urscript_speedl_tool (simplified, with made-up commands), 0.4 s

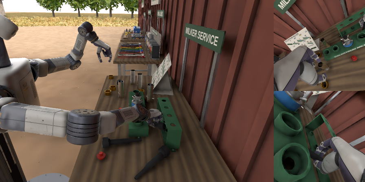R 115 591 803, 36 92 14, 53 -32 79, 12, tips 17 33 123, 25 60 125, 7 60 124, -10 43 56, -22 42 51. L -204 304 1105, 0 100 0, -97 0 -23, 24, tips 15 -20 124, 15 -74 126, 6 -43 74, -10 -41 66, -21 -39 60. Base. Camera 641, 1 43 90, 100 -1 0

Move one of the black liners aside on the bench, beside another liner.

right: speedl(in_tool([0.047, 0.065, 0.014, -0.23, 0.05, -0.13]), a=5)
right: rq_move(255)
right: set_thumb([0.000, 0.000, 0.000])
right: set_index([-0.002, -0.003, -0.002])
right: set_middle([-0.002, -0.002, -0.002])
right: set_ring([0.000, 0.000, 0.000])
right: set_little([0.000, 0.000, 0.000])
left: speedl(in_tool([0.000, 0.000, 0.000, 0.00, 0.00, 0.00]), a=5)
left: rq_move(192)
left: set_thumb([0.000, 0.000, 0.000])
left: set_index([0.000, 0.000, 0.000])
left: set_middle([0.000, 0.000, 0.000])
left: set_ring([0.000, 0.000, 0.000])
left: set_little([0.000, 0.000, 0.000])
set_base([0.000, 0.000, 0.000])
